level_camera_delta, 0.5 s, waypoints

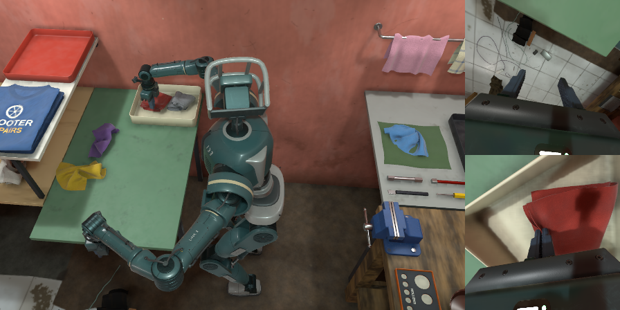R -430 1449 1451, -2 100 -7, 30 7 95, 2. L -453 1332 595, 0 100 0, 100 0 9, 66. Base. Camera 2274, -1 79 61, 100 1 0

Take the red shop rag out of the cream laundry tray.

R504356534509485498498 L500500500 B500500500
